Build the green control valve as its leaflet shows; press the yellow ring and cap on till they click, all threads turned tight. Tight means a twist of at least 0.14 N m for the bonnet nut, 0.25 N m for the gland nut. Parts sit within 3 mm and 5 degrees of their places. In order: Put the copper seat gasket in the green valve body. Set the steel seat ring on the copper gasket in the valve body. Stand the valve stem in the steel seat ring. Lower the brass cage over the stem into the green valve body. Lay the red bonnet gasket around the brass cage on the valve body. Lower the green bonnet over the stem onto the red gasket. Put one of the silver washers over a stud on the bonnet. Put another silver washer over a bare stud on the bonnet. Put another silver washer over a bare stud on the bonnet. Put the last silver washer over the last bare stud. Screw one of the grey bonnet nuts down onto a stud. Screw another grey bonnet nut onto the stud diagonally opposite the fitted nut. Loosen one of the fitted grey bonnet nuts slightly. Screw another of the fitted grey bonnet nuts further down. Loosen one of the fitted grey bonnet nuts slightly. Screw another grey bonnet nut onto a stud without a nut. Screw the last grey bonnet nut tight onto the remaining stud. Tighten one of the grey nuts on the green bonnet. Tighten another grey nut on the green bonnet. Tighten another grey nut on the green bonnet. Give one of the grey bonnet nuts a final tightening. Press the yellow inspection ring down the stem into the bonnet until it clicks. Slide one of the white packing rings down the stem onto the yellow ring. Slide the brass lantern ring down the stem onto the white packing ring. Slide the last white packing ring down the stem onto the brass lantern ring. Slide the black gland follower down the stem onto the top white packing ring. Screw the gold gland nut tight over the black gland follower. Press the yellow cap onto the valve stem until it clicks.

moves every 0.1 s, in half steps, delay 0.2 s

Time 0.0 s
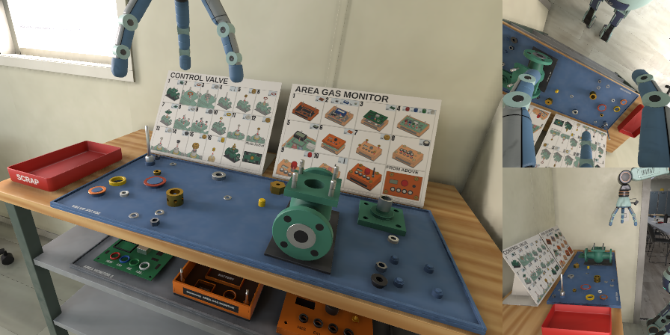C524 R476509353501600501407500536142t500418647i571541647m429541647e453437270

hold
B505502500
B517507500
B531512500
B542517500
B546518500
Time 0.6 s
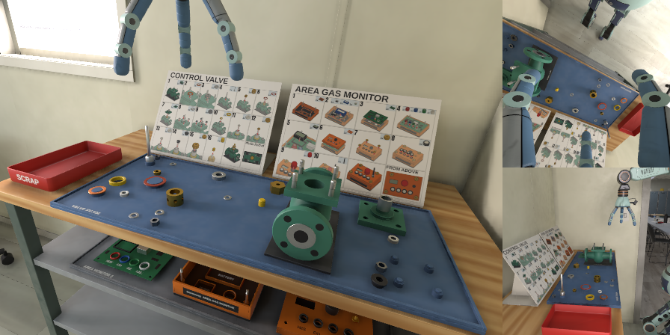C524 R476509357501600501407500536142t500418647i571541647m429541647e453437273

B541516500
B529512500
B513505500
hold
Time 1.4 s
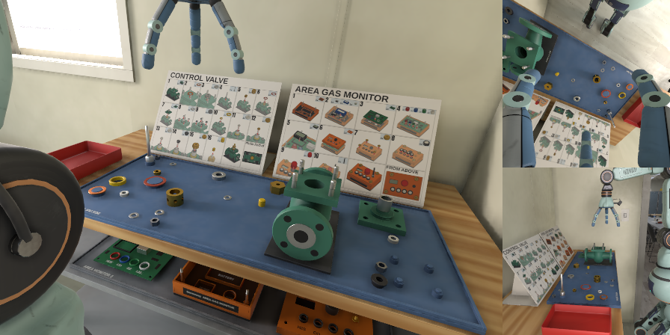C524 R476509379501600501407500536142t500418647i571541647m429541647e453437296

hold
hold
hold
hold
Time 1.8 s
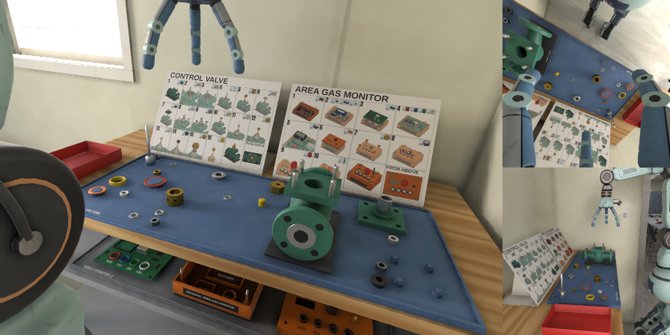C524 R476509380501600501407500536142t500418647i571541647m429541647e453437296

hold
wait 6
R489510505t500509500i492495500m508495500
R477520508t500512500i490494500m510494500
R467530510t500511500i491495500m509495500
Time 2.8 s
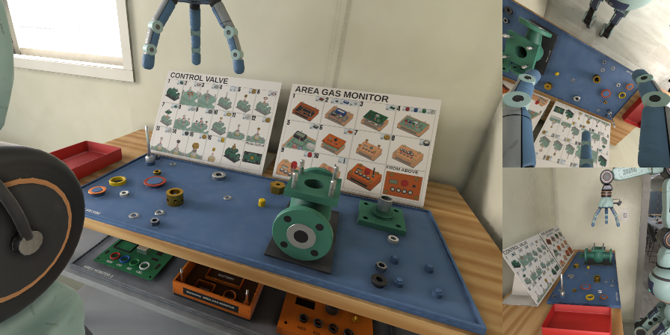C524 R476509380501600501407500536142t500418647i571541647m429541647e453437296

R460536513t500508499i491495499m509495499
R453542517499498503500t500506500i491495500m509495500
R446548517t500505500i491495500m509495500
R445550518500498500500t500506500i490494500m510494500
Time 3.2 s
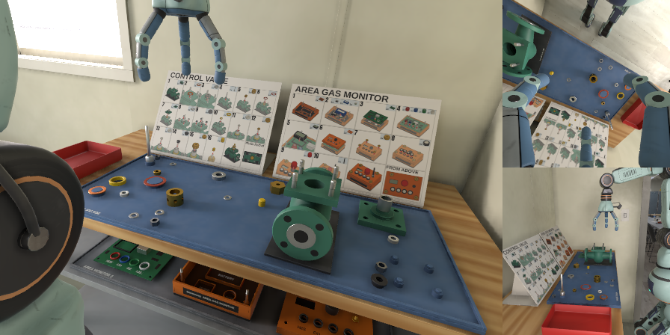C524 R470515382501600500407501536119t500432647i559534647m441534647e453438298

R445548518t500507500i490494500m510494500
R447548519t500508500i490494500m510494500
R447548519t500508500i490494498m510494498
R447548519501498502500t500508500i490494494m510494494
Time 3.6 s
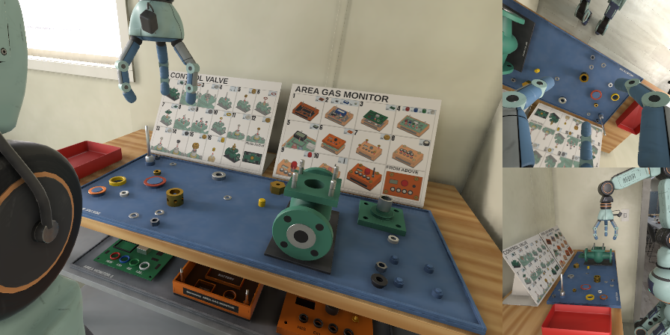C524 R459525386501600500406501535099t500439647i548528647m452528647e454438303

R446548517t500508500i490494490m510494490
R446548517t500509499i490495488m510495488
R446550517t500512493i496498494m504498494
R447550519t500512490i497499496m503499496
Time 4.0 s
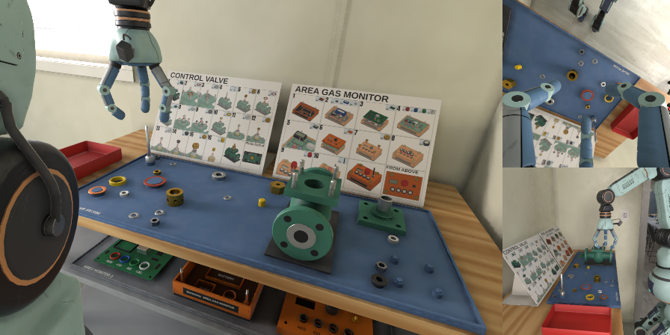C524 R446537390501600500406501534068t500450647i533519641m467519641e454440311

R447550519501498502500t500511488
R449550518t500511495i492495495m508495495
R451550518t500499501i500500499m500500499
R451552518502498499500t500499499
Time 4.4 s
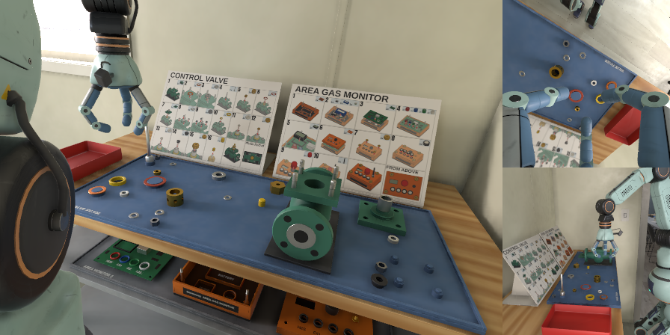C524 R435546394500600500406500534051t500464639i528516634m472516634e450442321

R450554516t500503498i497498499m503498499
R452556515t500501498i502501501m498501501
R456556515501498502500t500500498m498501501
R461558515
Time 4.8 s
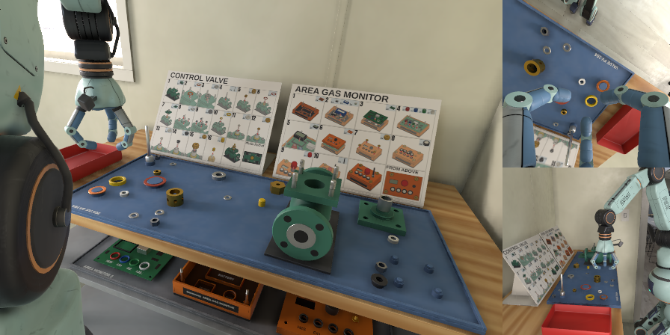C524 R423560398501600500405501532044t500469634i525515632m475515632e445447332

R462560513
R469558509
R479550507
R487540506
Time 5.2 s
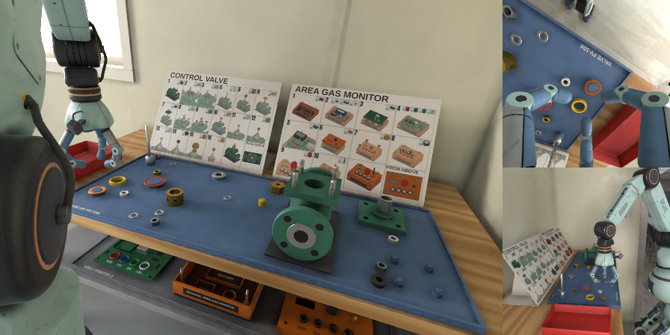C524 R413573402501600500405501532047t500469633i527516633m473516633e439453342

R495530502
R498516501
hold
R500500500
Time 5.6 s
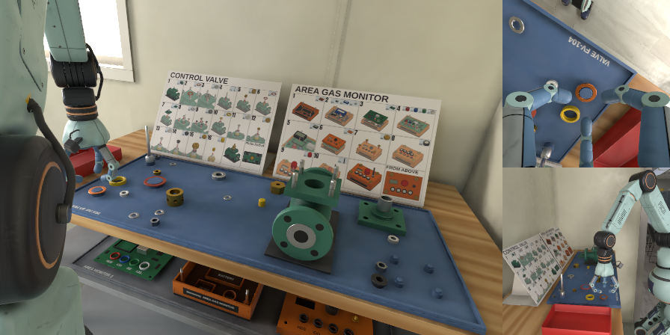C524 R410581403500600500405500531047t500469632i527516633m473516633e436458347

hold
R500504500
R501518502
R502532504500498500500
R501534502
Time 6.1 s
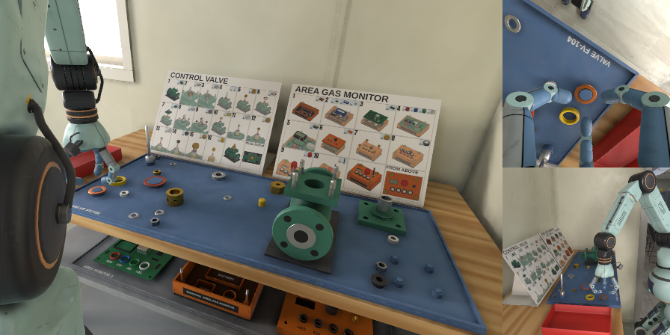C524 R410583403500600500405500531047t500469632i527516633m473516633e436458348

R500526500
R500514500
hold
hold
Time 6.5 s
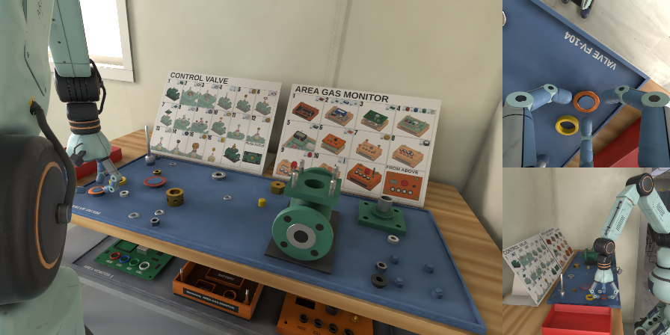C524 R410589403500600500405500531047t500469632i527516633m473516633e434461352

Rt500504500i496497500m504497500
hold
Ri496497500m504498500
Rt500506500i495498500m505498500
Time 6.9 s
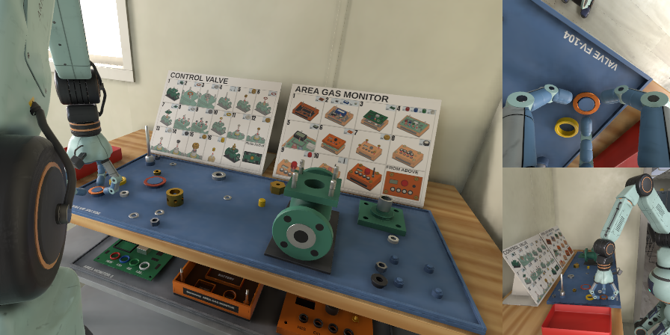C524 R410590403500600500405500531045t500469632i527515633m473515633e434462352

Ri495498500m504498500
Rt500504500i495498500m504497500
Rt500499499i498499499m502499499
Rt500501498i496497497m505497497
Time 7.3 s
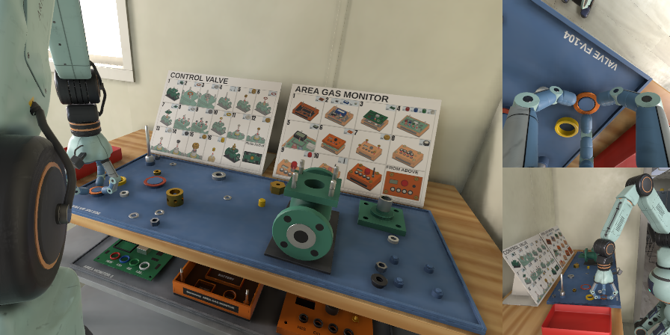C524 R410590403500600500405500531033t500475633i521512633m479513633e434462352

Rt500502498i495497497
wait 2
R500490500
R502476499
R510464498500502500500
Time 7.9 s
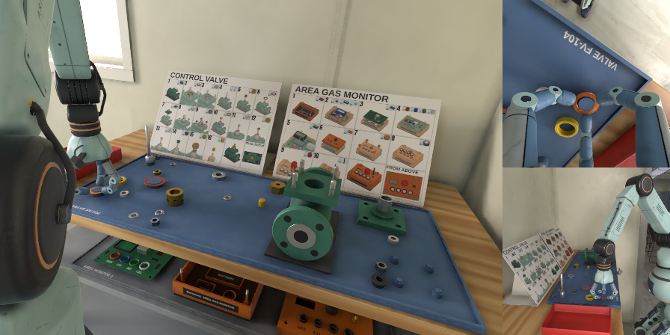C524 R410590403500600500405500531033t500474632i521512633m479512633e434462352

R524458494500504500500
R552458488500508500500
R580460482500510500500
R593464478498512501500
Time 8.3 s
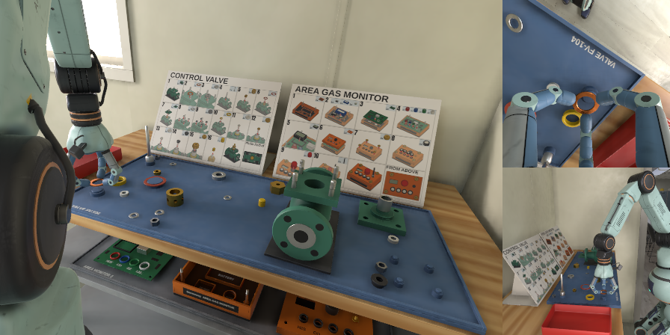C524 R413583403500600501405500532033t500474632i521512633m479512633e437458348

R597466477497514499500
R598468478499512498500
R598470478499512498500
R598472478499514498500
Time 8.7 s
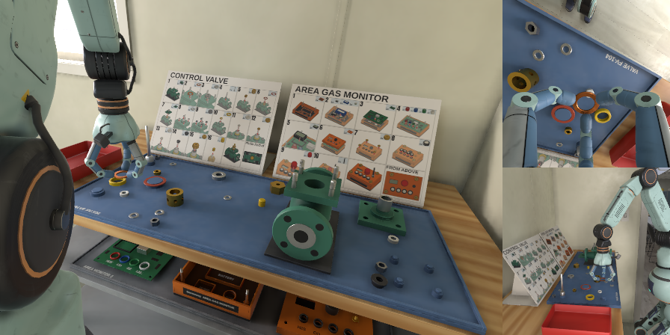C524 R432575398499600500409499540033t500474632i521512633m479512633e447451339

R598472478499512498500
R598470478499512498500
R598470478499514498500
R598472478499512498500
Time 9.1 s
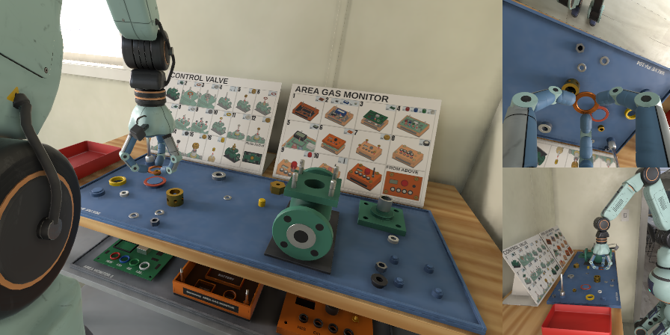C524 R453568393500600500413499549033t500474632i521512633m479512633e455446330

R599472478499512498500
R598472478499514498500
R598472478499514498500
R598472478499512498500
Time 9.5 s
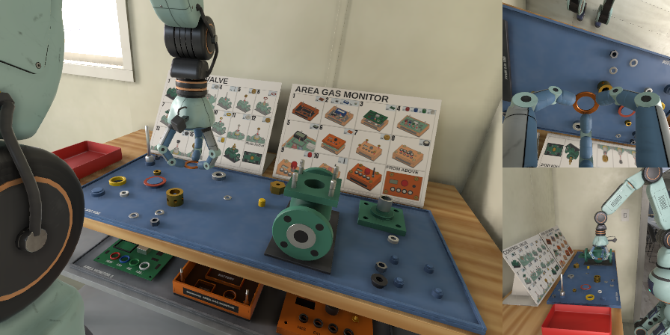C524 R475562388499600500418499557033t500474632i521512633m479512633e459444323

R598472478499512498500
R598472480499512498500
R598474480499512498500
R600478479499512498500
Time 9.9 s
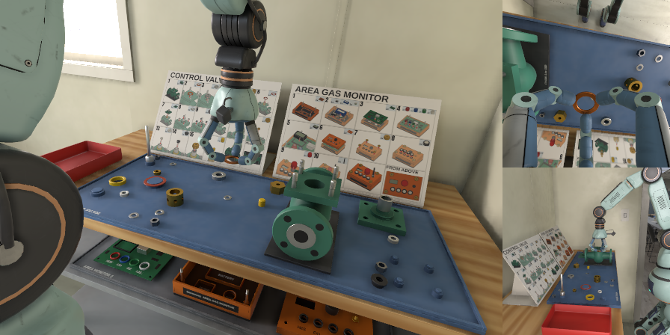C524 R497555383499600500424499565033t500474632i521512633m479512633e463443320

R601480477499514498500
R599484478499514498500
R594492480499512498500
R572508485499508498500
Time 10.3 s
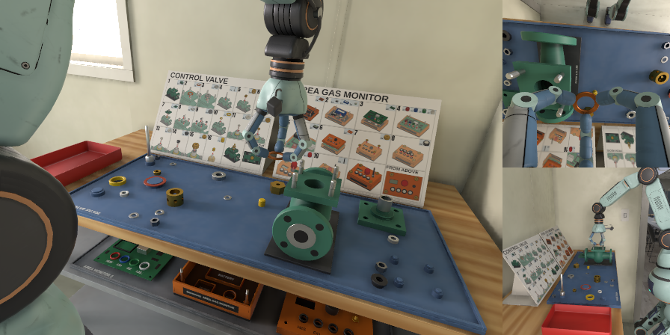C524 R518550378499600500430499572033t500474632i521512633m479512633e470445321

R548518490499506498500
R524512496
hold
R500500500
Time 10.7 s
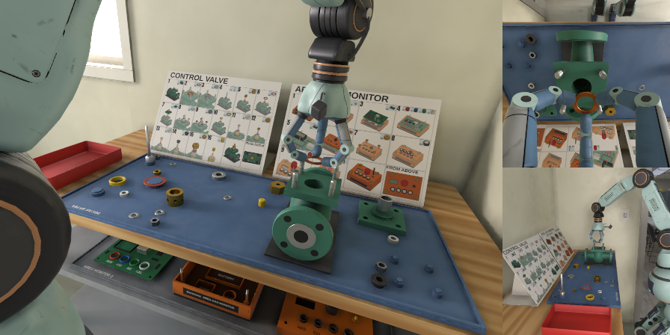C524 R535551375500600500436500577033t500474632i521512633m479512633e477448324

hold
hold
R499520498
R498540496500502500500
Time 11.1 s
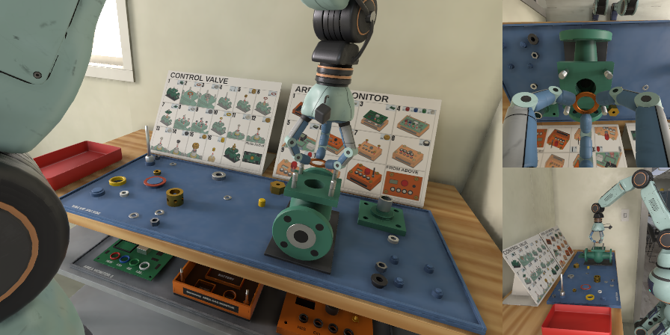C524 R536551374500600500436500577033t500474632i521512633m479512633e478448324

R498542496
R499534498
R500524500
R500518500
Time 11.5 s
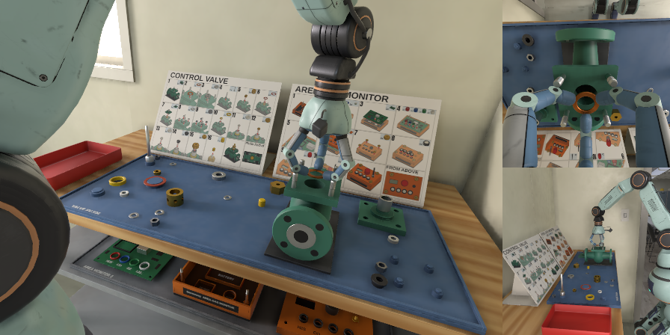C524 R536558374500600500437500577033t500474632i521512633m479512633e480450326

R499510498
hold
R500500500t500502499i496497497m504498497
Ri497498498m503498498
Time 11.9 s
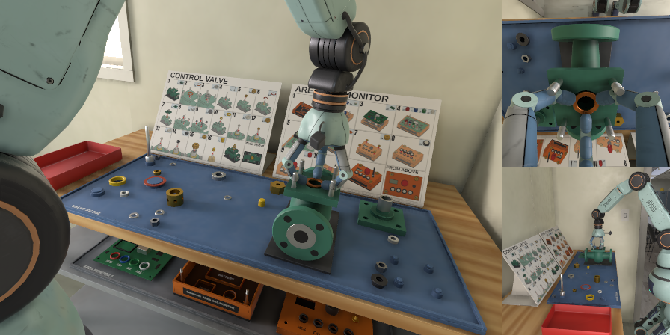C524 R536562374500600500437500577033t500474632i521512633m479512633e481451327

Rt500501500i498498499m503499499
Ri499500500m501500500
Rt500499500i501501500m499501500
Rt500497500i503502500m497502500
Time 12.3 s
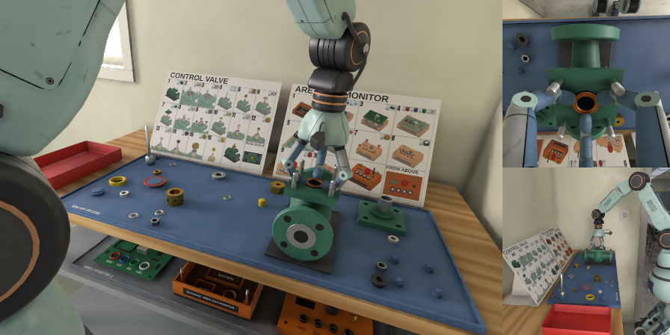C524 R536562374500600500437500577033t500474633i521512633m479512633e481451327

Rt500496500
hold
hold
hold
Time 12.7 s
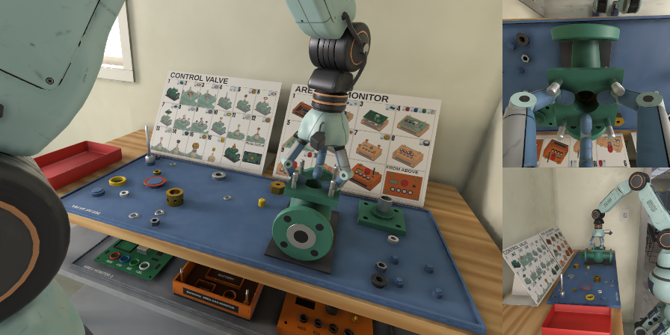C524 R536562374500600500437500577038t500472633i523513633m476513633e481451327

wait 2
R500486500
R498470501t500496500i504502500m497502500
R495454504500502500500
R489448514500504500500t500498500i503502500
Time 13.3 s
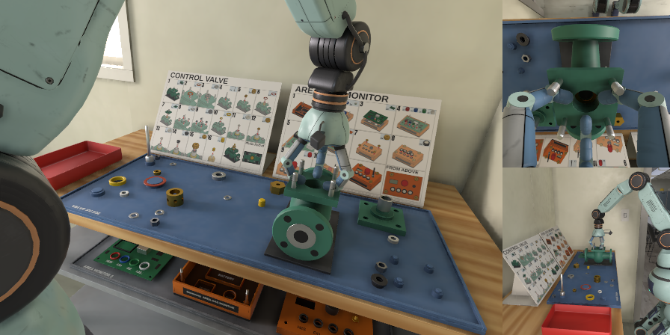C524 R536561374500600500437500577041t500470633i524514633m476514633e481450327

R466462537500510500500t500501500i501501500
R446482561500518500500
R437500574500520500500
R435510575501520502500
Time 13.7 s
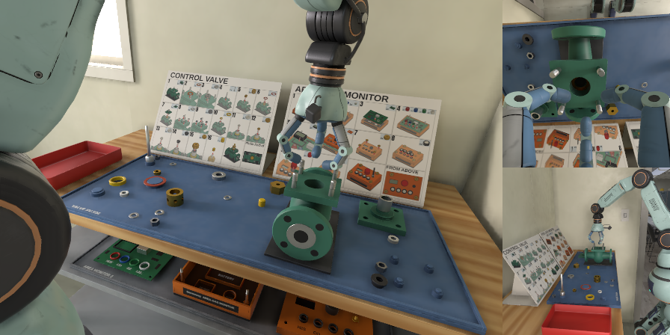C524 R532551378500600500440500580048t500467633i528516633m473515633e476448325

R434516573501520502500
R435516575500522500500
R435516575500520500500
R435518575501520502500
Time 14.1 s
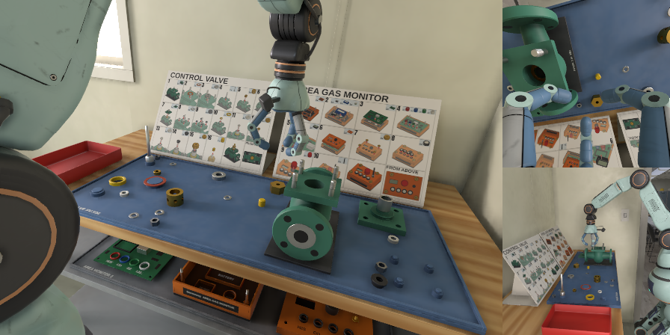C524 R519552392500600500451500587047t500468633i528516633m473515633e473450331

R436520572501520502500
R436524572503520501500
R439530569503520501500
R441536568500520500500
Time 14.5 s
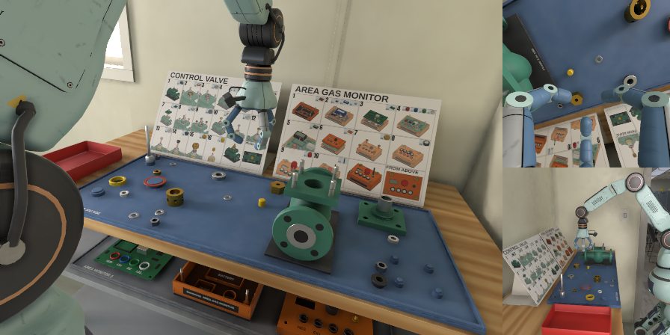C524 R503556411500600499468501595047t500468633i528516633m473515633e471455341

R442546565500520500500
R445556559503518501500
R458566547503516501500
R470572535502514499500
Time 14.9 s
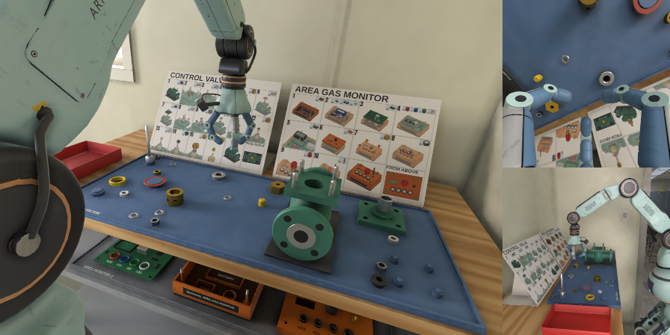C524 R490565426500600499483501599047t500468633i528516633m473515633e468463352

R483564521502510499500
R493548510503506501500
R498526501501504502500
hold
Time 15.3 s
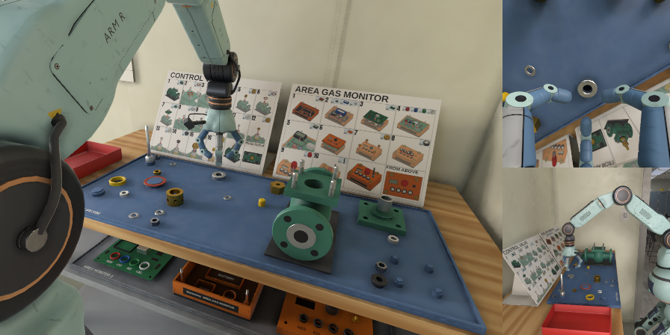C524 R483578434501600500493501600047t500468633i528516633m473516633e466472361

hold
hold
R503518501
R503536501
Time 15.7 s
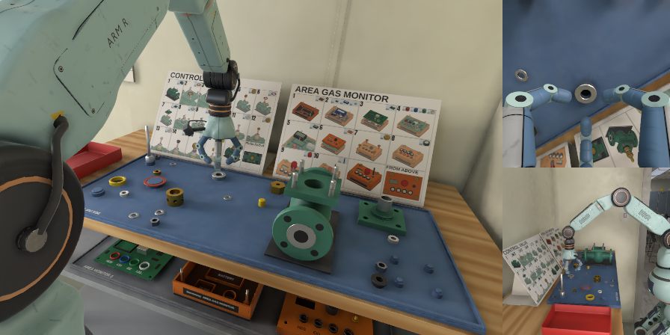C524 R482582434500600500495500600047t500468633i528516633m473515633e467474363

R503536501
R500526500
R499514498
R500504500
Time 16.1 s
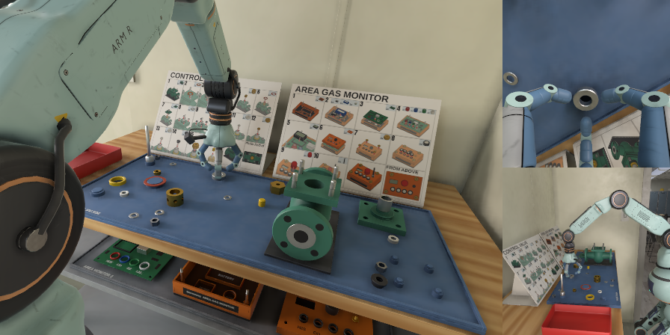C524 R483589435500600500495500600047t500468633i528516633m473515633e467477365

hold
Rt500504500i496498500m505497500
R500500500
Ri495497500m505497500
Rt500506500i495497500m505497500
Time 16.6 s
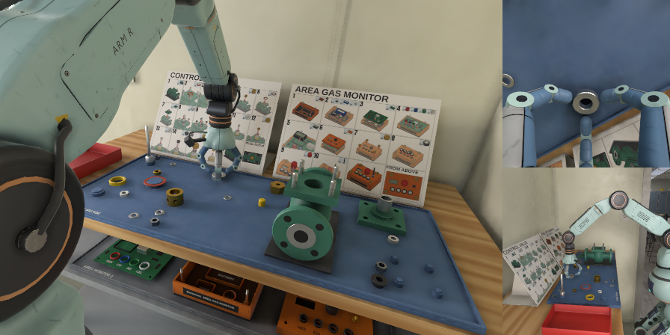C524 R483590435500600500495500600045t500469633i527516633m474515633e467477365

Ri495497500m505497500
Rt500504500i495497500m505497500
Rt500499499i499499499m501500499
Rt500501498i496498497m504498497
